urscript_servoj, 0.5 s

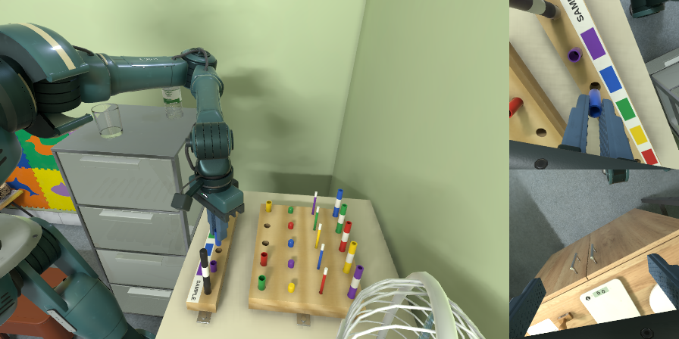R joints -7 119 34 124 128 -94 45, 306 -295 312, 0 0 -100, 0 100 0, 110. L joints 73 71 -88 128 -103 82 -55, 340 272 49, 0 -1 -100, -92 40 -1, 12. Torso joints 393. Base. Camera 568 -106 483, -31 78 -54, 93 38 2
servoj([-0.1172, 2.0686, 0.5954, 2.1587, 2.2308, -1.6342, 0.7931]) # right
rq_move(0) # right
servoj([1.2819, 1.2341, -1.5395, 2.2368, -1.7964, 1.4344, -0.9676]) # left
rq_move(226) # left
set_torso([0.393])
set_base([0.000, 0.000, 0.0000])

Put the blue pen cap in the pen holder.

servoj([1.2555, 1.2299, -1.5533, 2.2285, -1.8254, 1.4072, -0.9668]) # left
rq_move(255) # left
